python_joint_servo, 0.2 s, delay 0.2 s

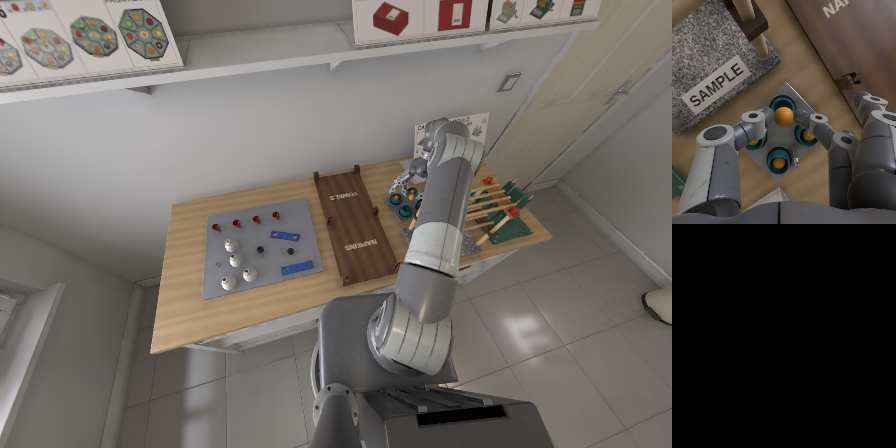R joints 26 68 4 52 -32 98 -115, 641 -248 142, -32 17 -93, 46 89 0, 23, tips 0 -24 176, 30 95 176, 0 22 178, -30 95 176. Torso joints 907. Base. Head -5 57. Camera 10 151 923, 54 -4 -84, -8 -100 0
arm.servo_j([0.448, 1.187, 0.073, 0.910, -0.559, 1.707, -2.007])
arm.gripper.move(0.023)
arm.move_thumb(0.000, -0.024, 0.176)
arm.move_index(0.030, 0.095, 0.176)
arm.move_middle(0.000, 0.022, 0.178)
arm.move_ring(-0.030, 0.095, 0.176)
torso.move(0.907)
base.move(0.000, 0.000, 0.000)
head.move(-0.081, 0.997)

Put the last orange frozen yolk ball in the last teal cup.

arm.servo_j([0.448, 1.228, 0.075, 0.894, -0.549, 1.672, -1.991])
arm.gripper.move(0.008)
arm.move_thumb(0.000, -0.020, 0.174)
arm.move_index(0.030, 0.096, 0.175)
arm.move_middle(0.000, 0.013, 0.175)
head.move(-0.080, 0.997)
